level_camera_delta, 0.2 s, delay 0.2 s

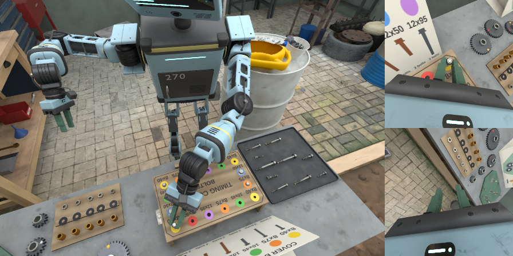R -514 571 494, 5 90 -42, -7 -42 -90, 33. L -71 682 164, -31 72 -62, -90 -1 43, 15. Base. Camera 838, -2 77 64, 100 2 0

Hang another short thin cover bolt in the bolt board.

R500500500 L499523501500500500485 B500500500
